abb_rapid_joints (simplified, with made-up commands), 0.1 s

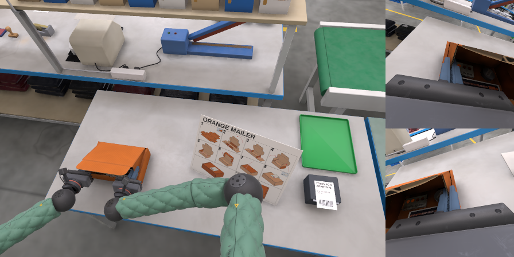R joints 70 14 -112 99 -2 -95 117, 769 92 102, 93 -16 -34, -18 -98 -3, 2. L joints 30 56 -60 108 -19 -37 85, 807 315 100, 93 -15 -34, -15 -99 3, 2. Torso joints 803. Base. Camera 343 -228 1125, 53 6 -85, 1 -100 -6
T_ROB_R: MoveAbsJ [69.7,13.7,-111.5,99.0,-2.1,-95.1,116.7], v10, fine, tool0;
T_ROB_R: g_MoveTo 2.1;
T_ROB_L: MoveAbsJ [30.3,56.3,-59.9,107.9,-19.1,-37.1,85.2], v10, fine, tool0;
T_ROB_L: g_MoveTo 2.1;
Set_torso [802.8];
Set_base [0.0,0.0,0.0];

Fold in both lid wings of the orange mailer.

T_ROB_R: MoveAbsJ [69.8,13.6,-111.8,98.8,-2.2,-94.8,116.3], v20, fine, tool0;
T_ROB_R: g_MoveTo 25.1;
T_ROB_L: MoveAbsJ [30.6,56.3,-60.2,107.9,-18.6,-37.2,84.7], v20, fine, tool0;
T_ROB_L: g_MoveTo 0.0;
